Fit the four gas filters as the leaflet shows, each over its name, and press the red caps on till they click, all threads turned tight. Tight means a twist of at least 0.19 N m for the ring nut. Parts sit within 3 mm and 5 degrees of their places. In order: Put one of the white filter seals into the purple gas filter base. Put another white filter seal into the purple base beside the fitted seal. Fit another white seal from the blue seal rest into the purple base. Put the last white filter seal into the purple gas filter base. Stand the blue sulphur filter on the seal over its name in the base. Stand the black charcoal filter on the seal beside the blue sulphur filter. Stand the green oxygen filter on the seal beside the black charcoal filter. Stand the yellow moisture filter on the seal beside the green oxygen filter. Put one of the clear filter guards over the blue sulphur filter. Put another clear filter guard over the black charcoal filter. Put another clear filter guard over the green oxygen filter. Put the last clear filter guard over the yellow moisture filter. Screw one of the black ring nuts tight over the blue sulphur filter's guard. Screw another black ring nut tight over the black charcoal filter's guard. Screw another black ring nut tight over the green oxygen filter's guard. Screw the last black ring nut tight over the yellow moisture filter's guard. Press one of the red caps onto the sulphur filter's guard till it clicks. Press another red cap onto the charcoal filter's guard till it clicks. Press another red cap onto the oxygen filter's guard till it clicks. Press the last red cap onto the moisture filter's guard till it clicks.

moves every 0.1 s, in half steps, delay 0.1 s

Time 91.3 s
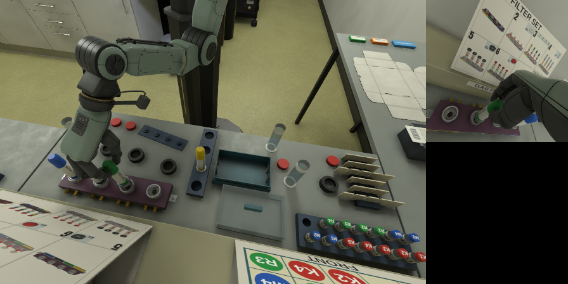C555 R436614309500600500448500414018t519536648i532573650m508574649r487551568e491587406

hold
R502500500
hold
hold
Ri497488496r500501500
R500500502
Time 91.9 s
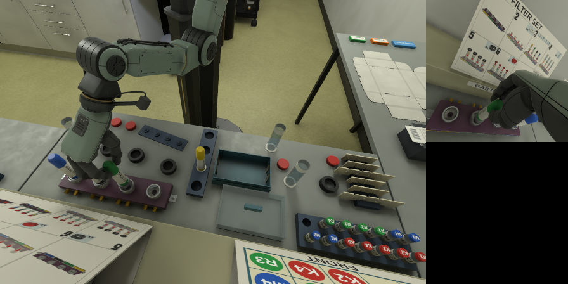C555 R436615309500600500448500414018t519536648i532573650m508574649r487551568e491587406

R500504502
R502512504496500498500
R504518504
R502518504
R500514500498500500500
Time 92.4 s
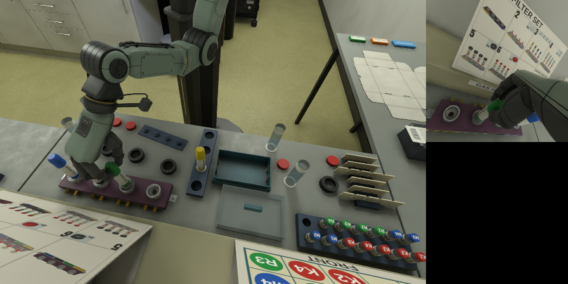C555 R436617309500600498448499414019t519536648i531573650m508574649r487552567e491589407

R500516500
R500514500
hold
hold
hold
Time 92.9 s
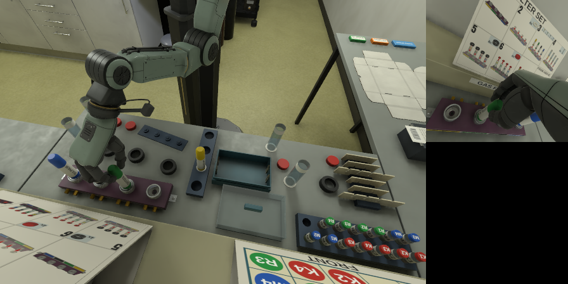C555 R436621309500600497448498414019t519536648i531573650m508574649r487552567e492589409

hold
hold
R500498502
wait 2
R500498500
hold
Rt501514496i499491497m500494498
R500500500t500505499i500497499m500498499
Rt500499500i500501500m500501500
R500502502
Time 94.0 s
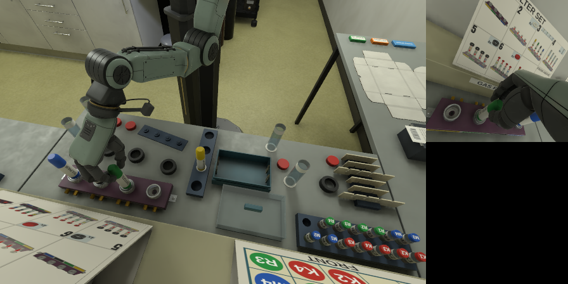C555 R436621309500600497448498414019t519535648i531574650m508574649r487552567e492589409

Rt500499500i499501500m500501500
Ri499501500m500501500
Rt500497500i500503500m500503500
Rt500493500i500509500m500508500r500499503
Ri500509499m500508500r500497507
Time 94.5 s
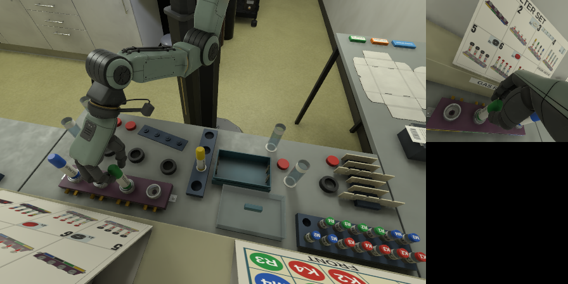C555 R436621310500600497448498414024t519533649i531576651m508577650r487552567e492589409

Rt500497500i500506499m500505500r500497508
R502498500i500501500r500498508
R502482500r500500505
R502462500i500499500r500500504
R506448501
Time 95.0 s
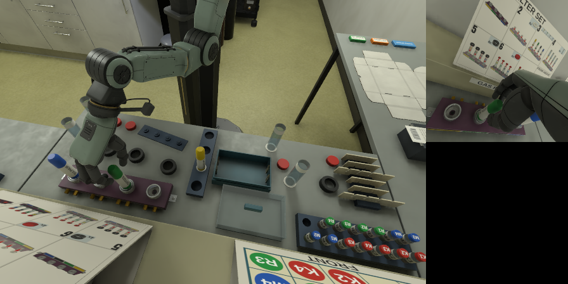C555 R436619310500600497448498414037t519528649i531584650m508584650r487548578e492589408

R519444506
R548454517
R578470527502500500500
R594486532t500501500
R598496531504498500500
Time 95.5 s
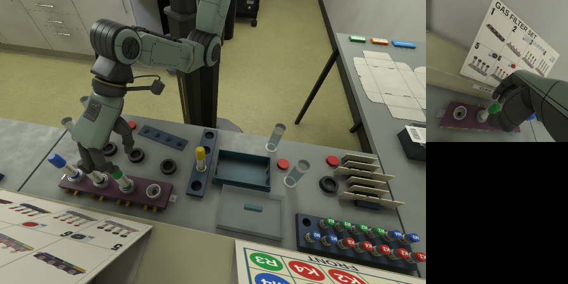C555 R446607313500600497448497414037t519528649i531584650m508584650r487548580e496591409

R596504531
R594508532
R594512532
R596516533504500500500
R594522532
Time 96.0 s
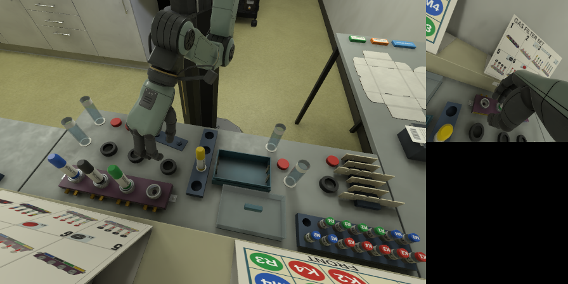C555 R473608322500600498449498414036t519529649i531584650m508584650r487548580e509597419

R586526528
R563530523502500498500
R540528514
R519518506
hold
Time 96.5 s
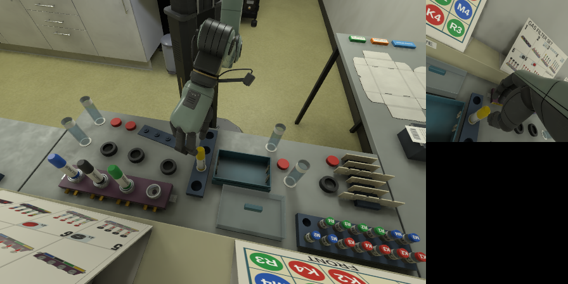C555 R492614329500600500449500414036t519529649i531584650m508584650r487548580e517601430

hold
hold
R504510500
R508520501
R508532501
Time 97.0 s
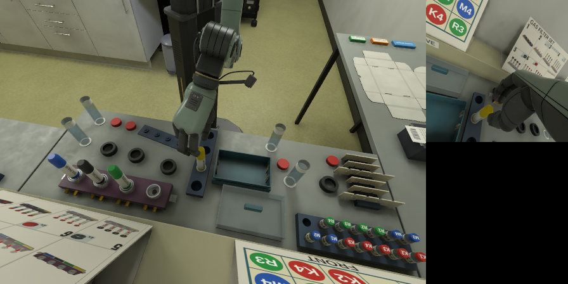C555 R493616329500600500449500414036t519529649i531584650m508584650r487548580e517601431

R504536500
R502536500
R502530500t500501500i500499500m500499500
R500520500t500505500i500495500m500495500
R500512500
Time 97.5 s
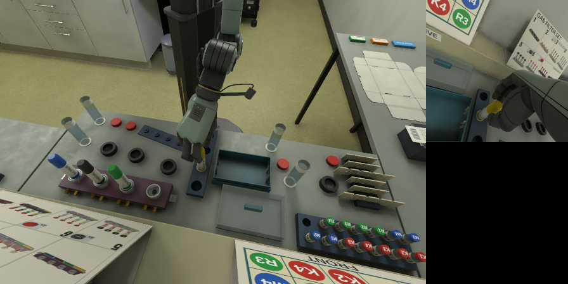C555 R495625329500600500449500414035t519529649i531583650m508584650r487548580e518602435

R500506500t500504500i500495500m500495500
R500504500t500504500i500495500m500495500
Rt500504500i500495500m500495500
Ri500495500m499500500
Rt500498500i500495500m500501500
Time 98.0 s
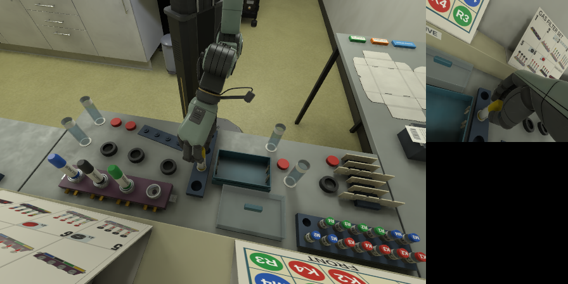C555 R494627329500600500449500414022t519535649i531575650m508577650r487548580e518602436

Rt500501500i500499500m500498500
Rt501509498i499497499m500494498r500500498
Rt502516496i499496498m500492497r500500496
Ri499495498
Rt501514496i499494498m500492497r500500496
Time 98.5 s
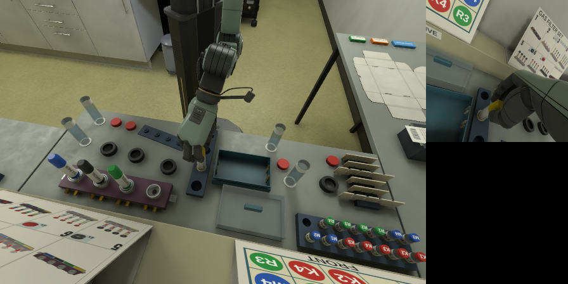C555 R494627329500600500449500414020t520536649i530573650m508576650r487548578e518602436

R500496500r500500497
R500480502r500500497
R498460498t500514496r500501497
R478448484
R456446471t500515496i499494498r500501497
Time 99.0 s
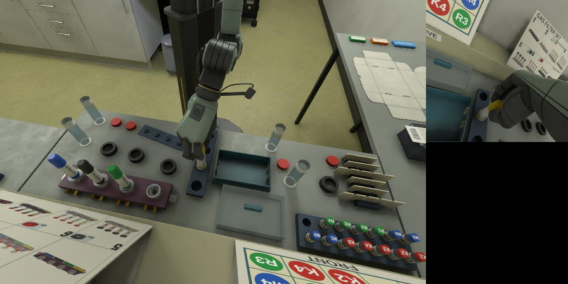C555 R494623329500600500449500414019t520537648i531573650m508577650r487549573e518602434

R437456459t501517495i499493498m499490497r500501497
R422470451t501519494i499492497m499489496r500501497
R415480445
R415486445r500501498
R417494445r500502499
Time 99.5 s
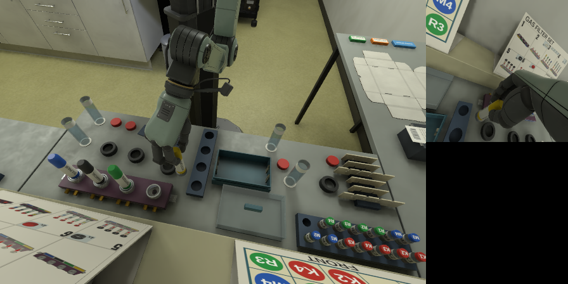C555 R477613317501600501449501414018t520537648i531572649m508577650r487550568e510597417

R422502449
R439512461
R461516474
R481512490
R496504498
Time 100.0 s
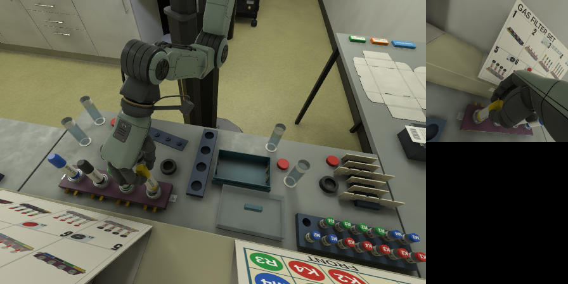C555 R458614305501600501449501414018t520537648i531572649m508577650r487552567e500590406

hold
hold
R506508499500500504500
R512516499501500506500
R510518501
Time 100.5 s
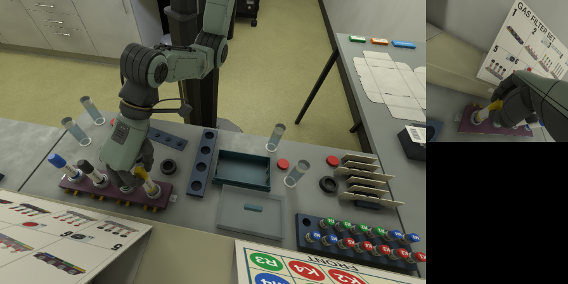C555 R458616305499600500449500414018t520537648i531572649m508577650r487552567e501591406

R506516501500500502500
R500516502500500502500
R500514500
R500508500
hold
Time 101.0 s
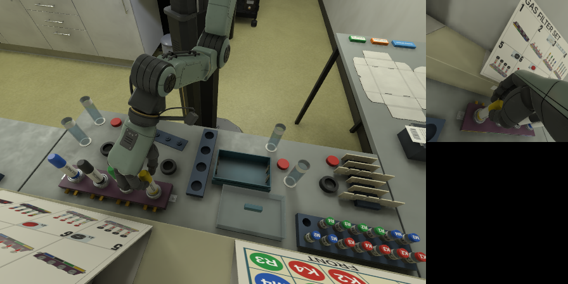C555 R459620305497600501449499414018t520537648i531572649m508577650r487552567e503592408

hold
hold
R500500500t500509498i499497499m500494498
R500502500t501500500i500499500m500499500
R500502500t500499500i500501500m500501500
hold
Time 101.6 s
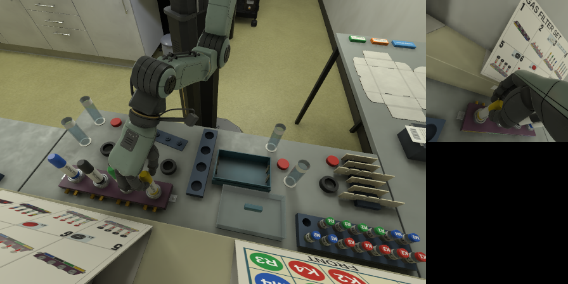C555 R459621305497600501449499414019t520536649i531572649m508577650r487552567e503592408

Rt500500499i500501500m500501500
R500502500t500499500i500501500m500501500
Rt500495500i500506500m500505500r500500501
Rt500493500i500511500m500507499r500498505
Rt500495500i500509500m500505499r500499506
Rr500499506
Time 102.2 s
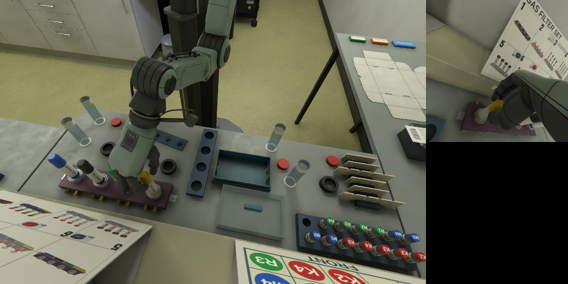C555 R459621305497600501449499414030t520531648i531579649m508582650r487552569e503592408

R500496500m500499500r500499506
R500482500r500498505
R500464502t500498500i500502500m500501500r500498505
R494448505t500496500i500504500m500504500
R485440510
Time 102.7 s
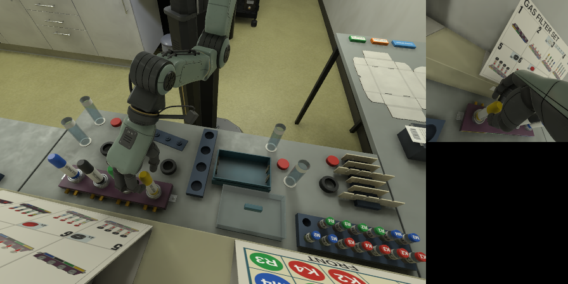C555 R459617305497600500449499414036t520529648i531584649m508584650r487549578e502591407

R461450527
R435464544500498498500
R420476553500496498500
R416486556
R416494556502498498500
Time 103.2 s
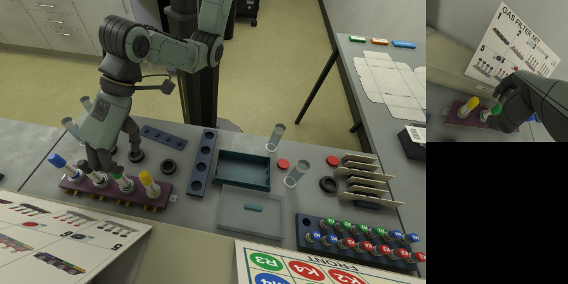C555 R446606313497600500450499413043t520525648i531588649m508588650r487548580e495590408

R418498554502496498500
R418502554
R416504556500498500500
R418506556
R418508556500498500500
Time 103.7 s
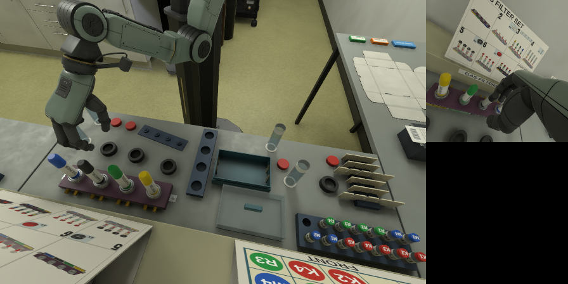C555 R422605329499600500453500412044t520525648i531588649m508588650r487548580e484589413

R418510556500496500500
R418512556
R418516556500498500500
R418518554
R421524551500498500500
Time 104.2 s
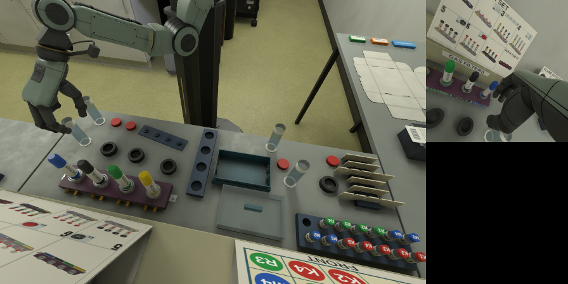C555 R399609344499600500455500411044t520525648i531588649m508588650r487548580e473586419

R427530551500498500500
R444532539
R465530524
R485520512
hold
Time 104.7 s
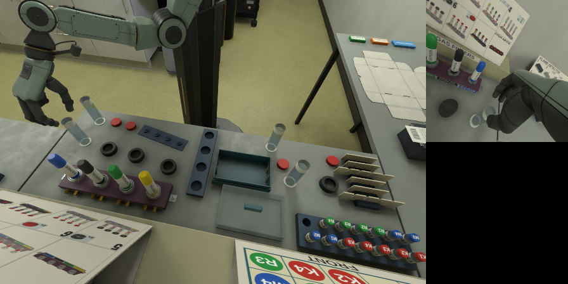C555 R382617356500600500456500410044t520525648i531588649m508588650r487548580e464582423

R502500500
hold
R500502500
R500516500500498500500
R500530500
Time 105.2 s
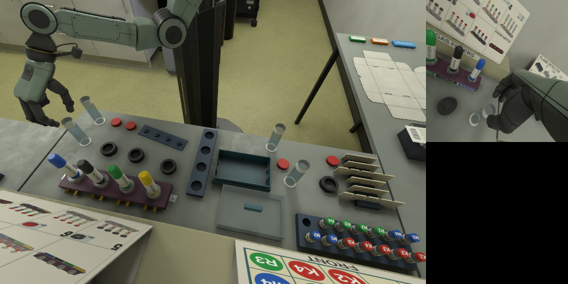C555 R381618356499600500456500410044t520525648i531588649m508588650r487548580e464582424

R500538500
R500536500t500502500m500499500
R500526500t500505500i500497500m500495500
R500514500
R500506500t500504500i500497500m500495500
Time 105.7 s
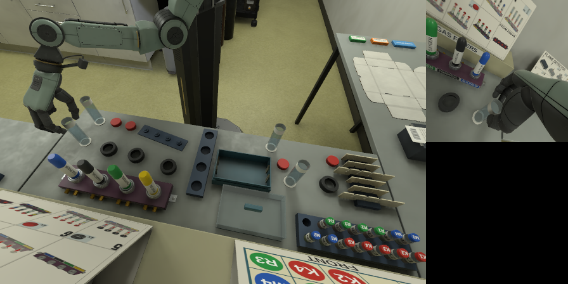C555 R381626356500600500457500410041t520527648i531587649m508586650r487548580e465583424

R500504500t500503500i500497500m500495500
Rt500503500i500497500m500495500
R500500500500500498500t500503500i500497500m500495500
Rt500498500i500497501m501500500
Ri500497501m500501500
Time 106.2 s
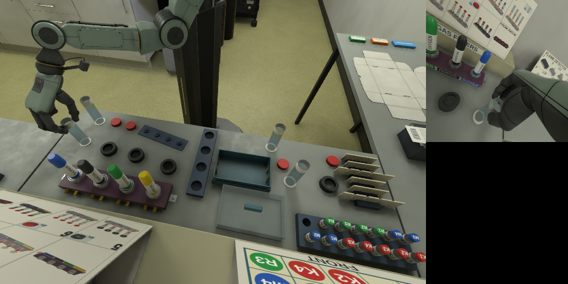C555 R381628356500600500457500410031t520531649i531582649m508579650r487548580e465583424

Ri500496500
Ri500494500
Ri500494500
Rt500501500i499499500m500499500
Rt500506499i499499499m500497499r500500499
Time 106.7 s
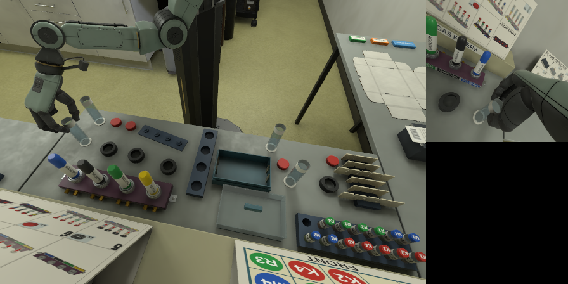C555 R381628356500600500457500410031t520528649i531577651m508580650r487548580e465583424

Rt501508499r500500496
Rt501508499i500497499m500497499
Ri500496499m500497499r500500496
Rt501507499i499495499m500496499r500500497
Rt501508499i499494499r500500497
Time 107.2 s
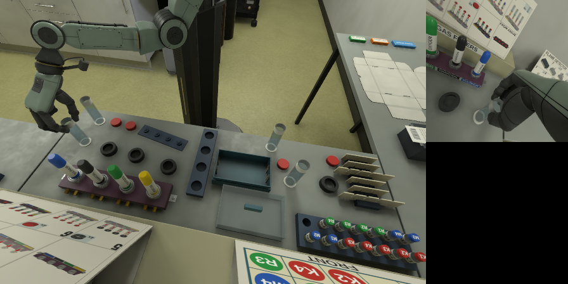C555 R381628356500600500457500410028t520531648i531578650m508578650r487548576e465583424

Rm500496499r500500497
R500498500t501509498r500501497
R502482498r500501497
R504460496
R510436485r500501497
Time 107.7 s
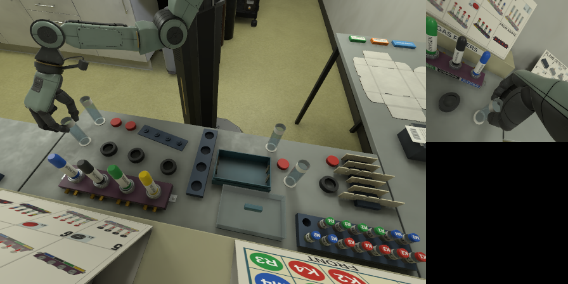C555 R381626356501600500457500410027t520531649i531577650m508578650r487549571e465583424

R519418472
R526410461500500500500t501510498i499494498m500496498r500501498
R525412457t501512498i499493498m500495498r499502499
R527416451t501513497m500494498
R526420445i499493498
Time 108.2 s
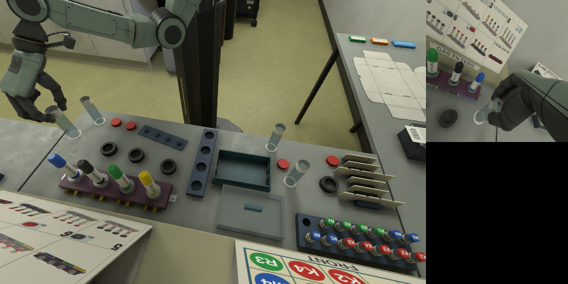C555 R386605348500600500457500410027t520531649i531577650m508577649r487551568e464579418

R523426439
R522432431t501511498i499494498m500496499
R519448419t501509499i499495499
R512468412
R504490427t501510498
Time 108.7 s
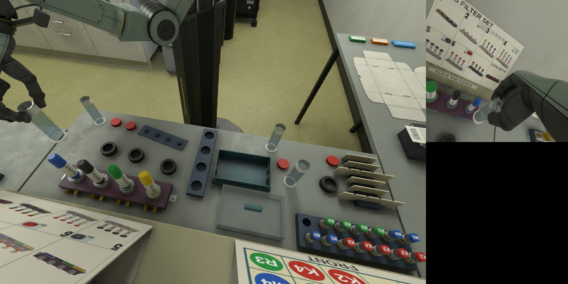C555 R393586329500600500457500410027t519531649i531577650m508577650r486552567e460570405

R498504448t501511497i499493498
R497508474t501512497m500495498
R499502494t501513497i499492498m500494498
R500500502t501511498i499494498m500495498
Rt501509498i499495498m500496498
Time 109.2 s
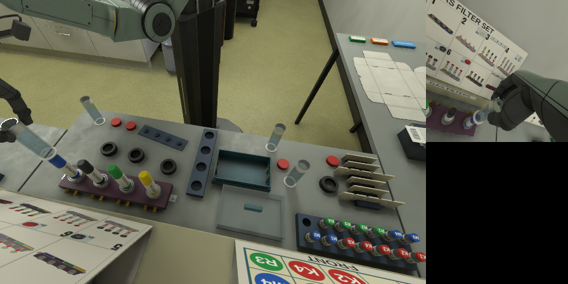C555 R393585317501600500457501410027t519531649i531577650m508577650r486552568e460564398

hold
R500500500
R500506500i499495499m499496499
R500516500
R500526500
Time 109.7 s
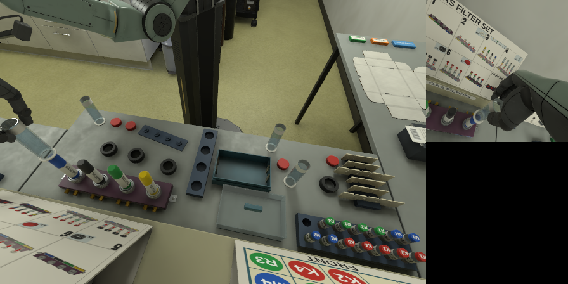C555 R393586317500600500457500410027t519531649i531577650m508577649r486552568e460564399

R500532500
R500542500
R500552500498500500500
R500560502
R500564502
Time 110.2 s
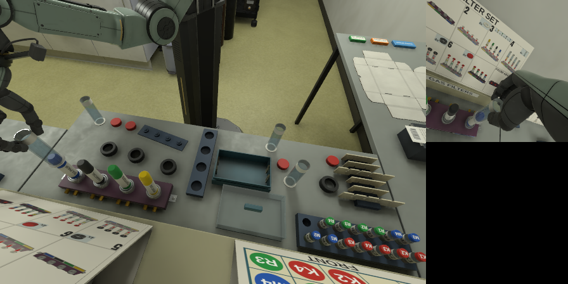C555 R393596317500600500457500410027t519531649i531577650m507578650r486552568e462567400

R500562500
R502562500
R502554500
R500540500
R500526502
